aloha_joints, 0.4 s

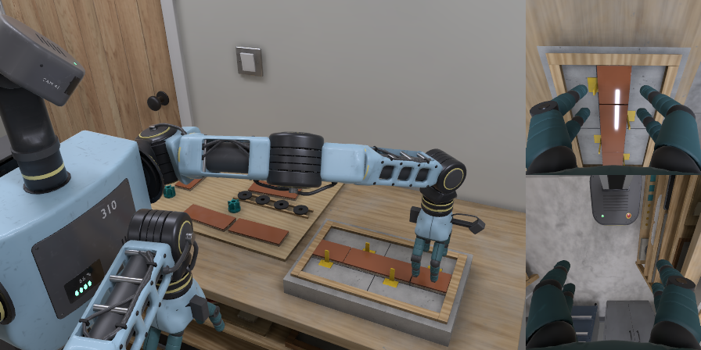R joints 91 23 -80 128 98 -98 15, 284 -21 211, 0 0 -100, 0 100 0, 112, tips 19 -66 131, 19 66 131, -19 66 131, -19 -66 131. L joints 101 -2 121 60 -115 -70 39, 547 464 97, 0 0 -100, 0 -100 0, 69, tips 19 43 131, 19 -42 131, -19 -42 131, -19 43 131. Torso joints 747. Base. Camera 676 -406 832, -44 73 -52, 88 47 -7
[1.755, -0.028, 2.105, 1.055, -2.013, -1.218, 0.672, 0.62, 0.019, 0.043, 0.131, 0.019, -0.042, 0.131, -0.019, -0.042, 0.131, -0.019, 0.043, 0.131, 1.596, 0.407, -1.389, 2.232, 1.707, -1.709, 0.266, 1.00, 0.019, -0.066, 0.131, 0.019, 0.066, 0.131, -0.019, 0.066, 0.131, -0.019, -0.066, 0.131, 0.747, 0.000, 0.000, 0.000]

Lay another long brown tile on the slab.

[1.928, -0.152, 2.127, 1.592, -1.957, -1.093, 0.325, 0.62, 0.019, 0.043, 0.131, 0.019, -0.043, 0.131, -0.019, -0.043, 0.131, -0.019, 0.043, 0.131, 1.595, 0.406, -1.390, 2.232, 1.706, -1.708, 0.266, 1.00, 0.019, -0.066, 0.131, 0.019, 0.066, 0.131, -0.019, 0.066, 0.131, -0.019, -0.066, 0.131, 0.748, 0.000, 0.000, 0.000]
